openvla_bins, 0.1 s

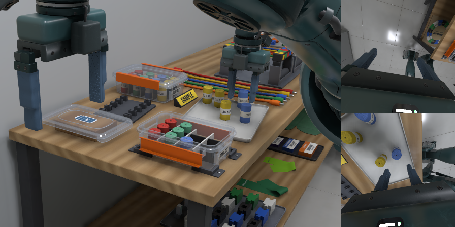R 182 -46 1174, -5 94 35, 87 21 -45, 46. L -135 -11 600, -4 93 36, 50 -30 81, 110. Base. Camera 1213, 4 -93 -36

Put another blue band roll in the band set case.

133 126 134 128 128 128 107 128 128 128 128 128 128 255 128 128 128
